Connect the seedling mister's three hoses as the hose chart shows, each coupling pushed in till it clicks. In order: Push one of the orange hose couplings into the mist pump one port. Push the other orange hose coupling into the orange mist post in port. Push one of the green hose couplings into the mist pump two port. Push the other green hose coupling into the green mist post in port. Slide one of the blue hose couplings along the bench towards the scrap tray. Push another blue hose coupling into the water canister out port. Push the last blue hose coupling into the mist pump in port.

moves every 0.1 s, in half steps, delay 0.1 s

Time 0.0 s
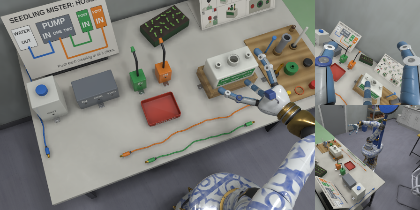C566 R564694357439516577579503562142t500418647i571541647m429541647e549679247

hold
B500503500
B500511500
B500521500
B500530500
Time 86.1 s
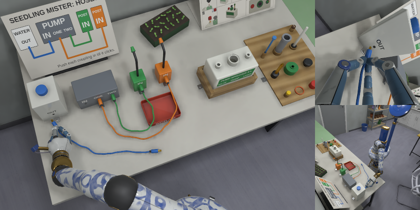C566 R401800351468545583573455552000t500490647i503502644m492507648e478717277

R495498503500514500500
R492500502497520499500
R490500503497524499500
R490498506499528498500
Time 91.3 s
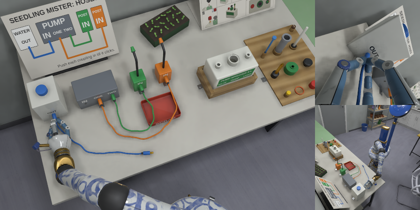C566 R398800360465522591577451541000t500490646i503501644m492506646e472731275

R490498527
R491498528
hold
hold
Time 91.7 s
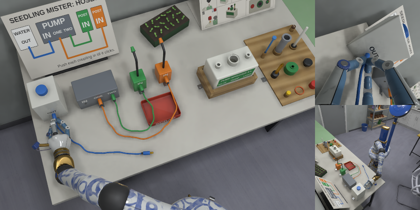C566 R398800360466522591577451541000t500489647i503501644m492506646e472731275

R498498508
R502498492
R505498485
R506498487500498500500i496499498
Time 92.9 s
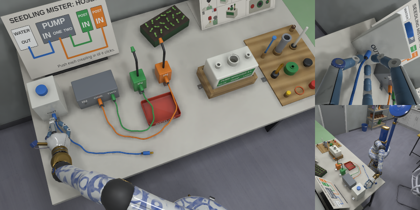C566 R399798357467539586574454549021t500481647i516509646m484509646e476721276

R520462486497514499500
R529462482496522498500
R540464481495530499500
R549470480495536499500
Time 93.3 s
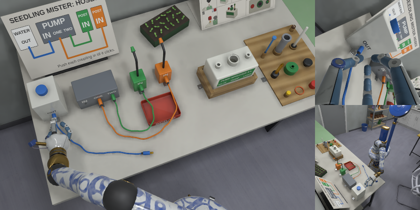C566 R404790354477541588579454541022t500481647i516509646m484509646e478715274

R555478479495538499500
R557484478495540499500
R559488481495540499500
R557492482493540500500
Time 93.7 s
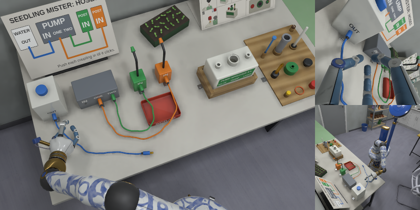C566 R417786349501545589587456521022t500481647i517509646m484509646e480711272

R559492481493542500500
R561494482493540500500
R561496482494540501500
R561496482494540501500
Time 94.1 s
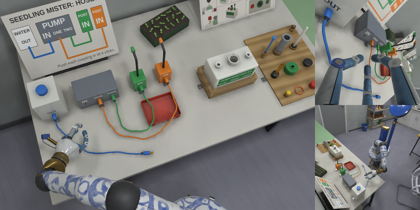C566 R430785345526550583590457498022t500481647i517509647m484509646e480711272

R560498483496540500500
R560500483494540501500
R561500482495542503500
R561500484495540503500
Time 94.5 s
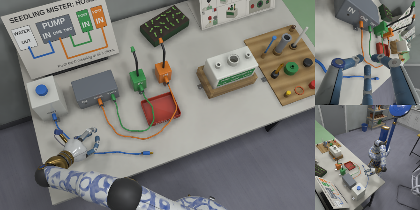C566 R443784341546553571587458475022t500481647i517509647m484509646e481710274

R561504484495540503500
R561506484495540503500
R560506483496540505500
R561508482496540505500
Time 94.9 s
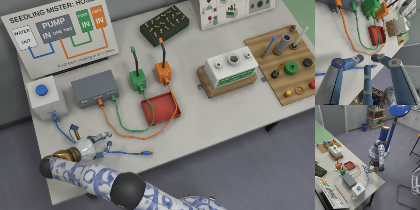C566 R456785337562557553578459453022t500481647i517509647m484509646e483709278

R561512484498540504500
R559516485498540504500
R559522485496540505500e511498519
R556526488496538505500
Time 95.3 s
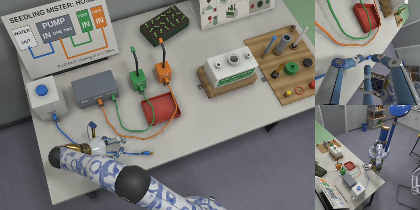C566 R470788333573561533563461433022t500481647i517509647m484509646e486707282

R550532491499538505500
R547540493499536505500
R539542495498530504500
R529540499498524504500
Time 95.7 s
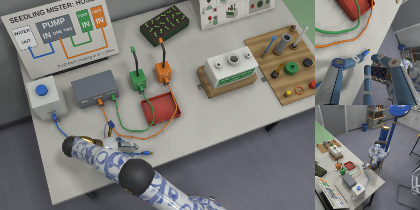C566 R480796330576564512545462419022t500481647i517509647m484509646e489708287

R519532500499514503500e510512529
R510520501501506502500e510508524
R505510501
hold
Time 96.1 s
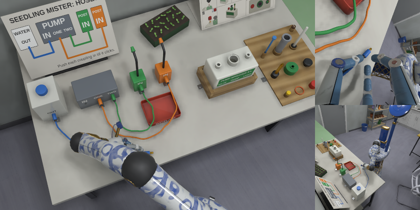C566 R484802330576565505538462416022t500481647i517509647m484509646e490710292

hold
hold
R504504500
R510508501
R513514502
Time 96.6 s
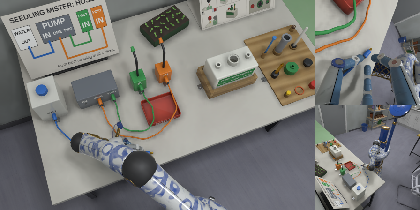C566 R484803330576565505538462416022t500481647i517509647m484509646e490710293

R513518502498502501500
R510518501
R507518500
R504514500
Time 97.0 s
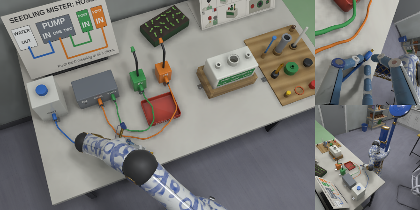C566 R487806330576565504537462416022t500481647i517509647m484509646e491711294

R503510501
hold
R500502500
hold
hold
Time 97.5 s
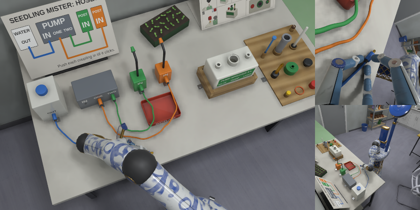C566 R487808330576565504538462416021t500482646i517509647m484509646e490712294

Rt500504501i496498500m504498500
hold
R500504500t500504500i496498500m504498500
R500504500t500505500i495498500m504497500
R500504500t500505500i496498500m504497500
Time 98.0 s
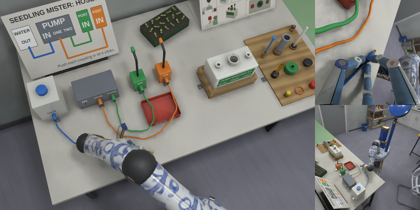C566 R487809330576565504538462416012t500487646i513507647m488507647e490713295

Ri496497500m504497500
R502504499t500501500i499499499m501499499
R502504499t500504498i494496497m506496497
Rt500506497i491495495m509494495
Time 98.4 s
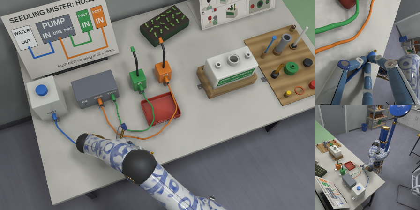C566 R487809330576565504538462416008t500490647i511506647m489507647e490713295

hold
R502498499500500500500
R500490500
R500476500500496500500
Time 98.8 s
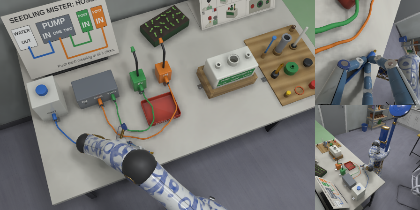C566 R487809330576565504538462416006t500490647i510505646m490506647e490713295

R499464498499490498500i495497497m507496496
R497456499501480497500t500504498i499499499m505496497
R492452502501474497500
R486450504501468497500i500500501m505496498
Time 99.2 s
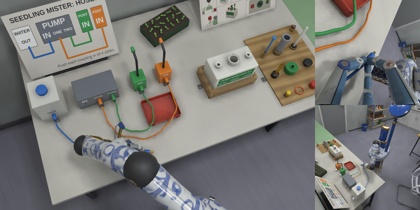C566 R487801330576564512546462420002t500490647i505503644m491507647e492708292

R483452506501464495500i499499500
R476456507501462495500t500505498m506496497
R474460511502464496500i498499499m506495496
R469466514502464496500
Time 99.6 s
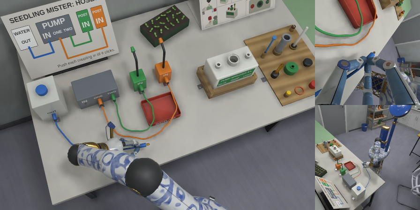C566 R482791333571562532564460434002t500490647i505503645m491506647e494700285

R464470517502462496500
R462476518502462496500
R460482519503462498500
R459488520503464498500t500505497m507495496
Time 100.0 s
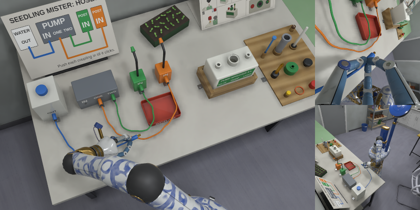C566 R474785337561560552579459453002t500490647i505503644m491507647e495697281

R457492521503462498500
R457494521503462498500t500506497i497498498
R458498523503462498500
R456502524503462498500
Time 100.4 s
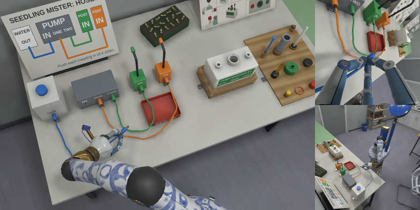C566 R464783342546557568588459476001t500490646i504503644m491507647e495695279

R458504523504462500500
R459508520504462500500
R458510523504462500500
R460516522504464500500
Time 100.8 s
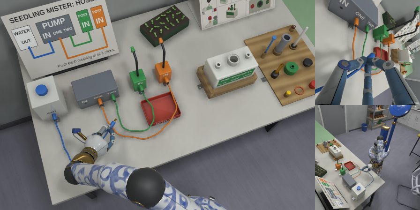C566 R454785347526555579591458499001t500491646i504502644m491507647e495695278

R461518521504462500500
R461522521503462501500
R464524522504462502500
R468526524504462502500e495506503
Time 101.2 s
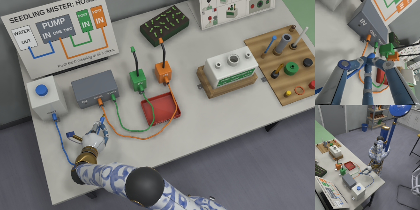C566 R445789352504553585587457522001t500491647i504502644m491507647e494696278

R469528526504462502500
R471530529503464501500
R475530532503464501500
R479528531504470502500m507494496
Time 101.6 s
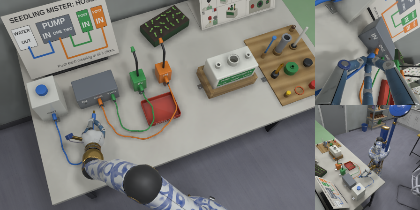C566 R437795358481550584578456544001t500491646i504502644m491507647e493698280

R487526529501478502500
R491520524501486502500
R494512518
R496506509
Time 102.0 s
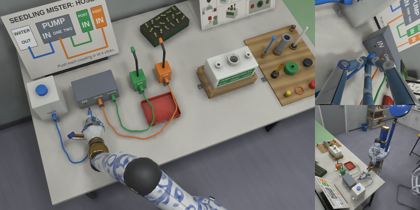C566 R434800363469549582572456554001t500491647i504502644m491507647e493702286

Rt500505498i499499500m506495497
hold
hold
R500498504498494501500t500504498i501500500m505496497
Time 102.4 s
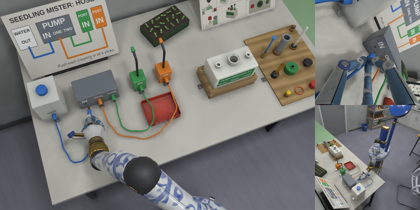C566 R434800364469549582572456554001t500490647i504502644m491507647e493703287

R501500509497488499500
R501500513497480499500
R498500515497478499500
R498500513497482499500
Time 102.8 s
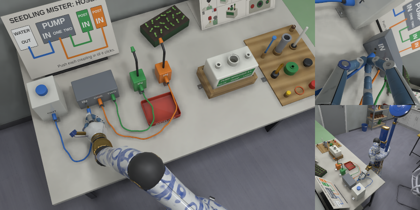C566 R433800366461550577566457562002t500490647i505503644m491507647e495702290

R499500510497488499500
hold
hold
hold
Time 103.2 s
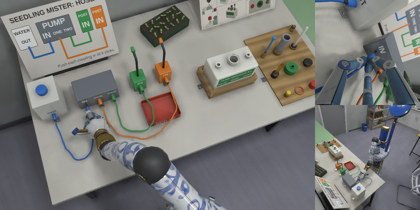C566 R433801367456551573561457567002t500490647i505503644m491507647e498701293

R498500501
R495500503
R491500505
R492498507
R495498508
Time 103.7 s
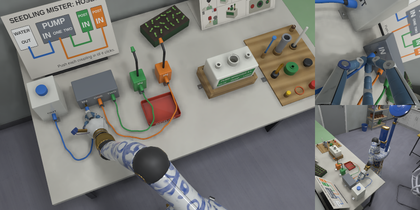C566 R432801368456551573561457567002t500490647i505503644m491507647e498702294

R500500507
R498500508
R500500500t500506497i498499499m507495496
hold
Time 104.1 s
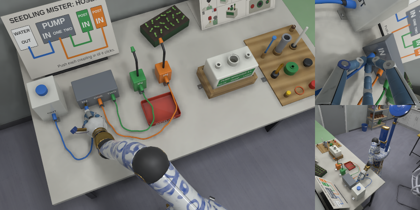C566 R431801369456552573561458567002t500490647i505503644m491506647e498702294

hold
hold
hold
hold
R502500499
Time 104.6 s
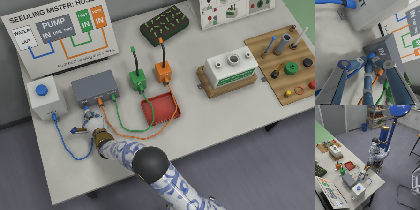C566 R432801369456551573561457567002t500490647i505503644m491507647e498702294

R502500496t500507497i497498499m508494496
R502500496t500505498i499499500m506495497
R501500495t500504498m505496497
R501498495
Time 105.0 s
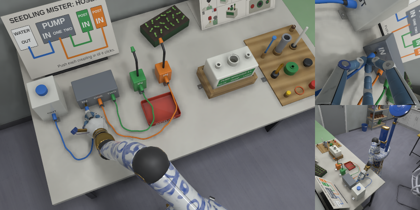C566 R432801368456551573561457567001t500490647i504502644m491507647e498702294

R502498496m505496497
hold
R500500500
hold
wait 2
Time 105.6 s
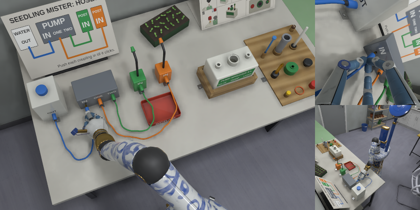C566 R432801367456551573561457567001t500490647i504502644m491507647e498702293

R501498502
R503498505
R501498509
R498500508
R497500507
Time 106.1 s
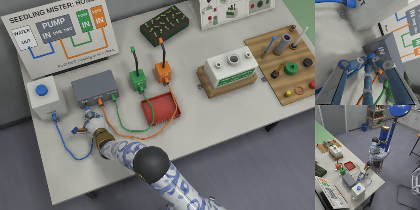C566 R432800369456551573561457567001t500490647i504502644m491507647e498702294

R499498505
R499500505
R498500504
hold
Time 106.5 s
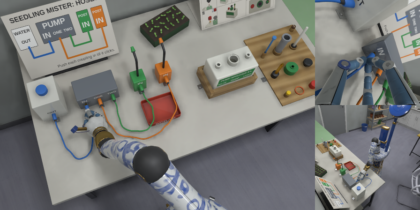C566 R432800370456551573561457567001t500490647i504502644m491507647e498702294

hold
Rt500505498m506495497
Rt500506497i498499499m507495496
R499500503m508494496
R499498505
R498498508503502501500
R496500509513506506500i498499499
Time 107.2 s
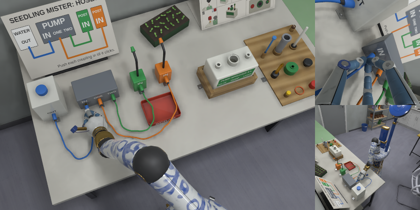C566 R432800370456552573561457567001t500490647i504502644m491506647e498702294

R496504509522512510500t500507497
R496504509526516512500
R497502507527516514500
R496502509530516515500
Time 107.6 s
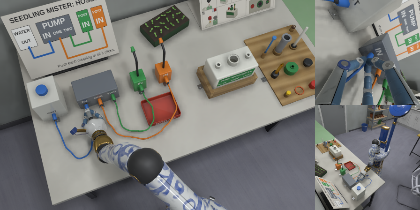C566 R431801371459540582568454557000t500490647i503502644m491506647e494707294

R497504511529516513500
R497502514519512508500i498498499m508494495
R497498518
R497496523
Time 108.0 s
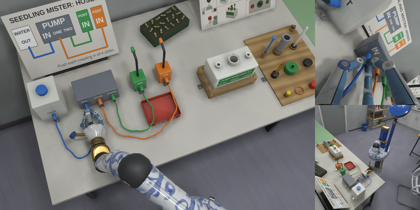C566 R431801371465522591577451542000t500491646i502502643m492507647e487716293

R496498524503500501500
R492498526
R492502526
R493500527
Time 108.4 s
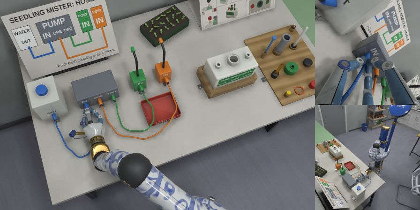C566 R431800373465521591577451541000t500491646i502502643m492507646e487717293

R493500530
R491500531
R492500533
hold
hold
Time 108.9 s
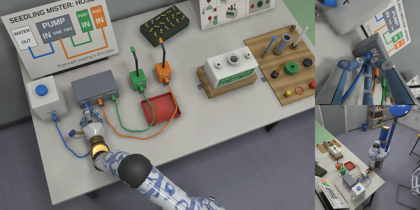C566 R430800373465522591577451541000t500490647i502501643m491506645e487717293

R497502514
R502502496
R505502492
R507502491t500508496
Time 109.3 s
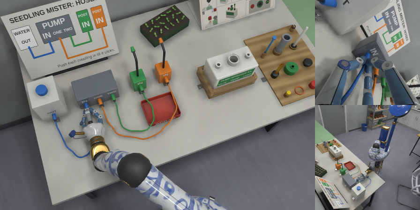C566 R431800372465521591577451541000t500490647i502501643m492506646e487716293

R505500492493500497500t500504497i502501500m504496497
R504498495485500495500t500497499i509505502m496500500
R503496498477500493500t500492500i513508503m491502501
R502494499473500490500t500492500i512507503m490503501
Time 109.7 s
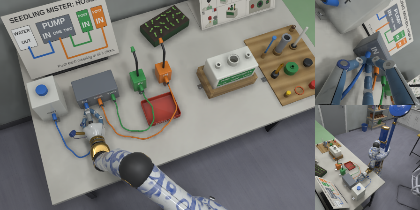C566 R432800371466528590576452544004t500489646i507503644m492507646e488714293

R501490497481500492500m492503501
R501486495m497502500
R504478491497500499500t500499500
R505468485497500499500t500497500i503502500m498501500
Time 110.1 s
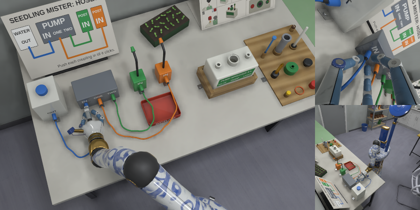C566 R432799370467538586574454549022t500481646i516509647m483510647e492708292

R509454476495500499500t500492500i507504500m493504500
R513442467491500496500t500487500i512507500m489506500
R519432454487500494500t500484500i515509500m486508500
R522426443484500493500t500482500i516509500m484509500
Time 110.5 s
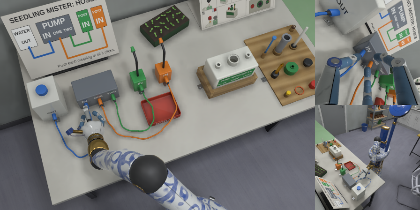C566 R434788364467543584573455552040t500471646i524514647m476514647e497698287

R525422436482500494500t500486500i513507500m487508500
R525422433482502494500
R525428436484502493500
R522438443484500493500i501501500
